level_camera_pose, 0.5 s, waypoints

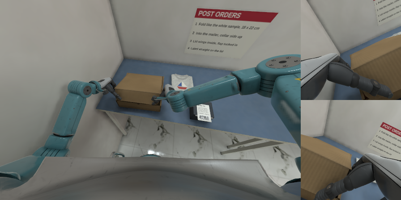R 72 491 358, -26 94 21, 28 -14 95, 58, tips 56 -24 112, 20 48 125, 4 49 125. L -217 490 403, 31 94 13, -2 14 -99, 58, tips 67 24 107, 20 -48 125, 4 -49 124. Base. Camera 621, 0 83 56, 100 0 0
R518623339474594521528486595058t500500500i500500500m500500500 L446623351531594513498514401058t500500500i500500500m500500500 B500500500

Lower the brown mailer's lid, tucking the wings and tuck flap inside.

R518623339474594521528486595056t511500494m499500500 L446623351531594513498515401057t500501500i501501501m500499501
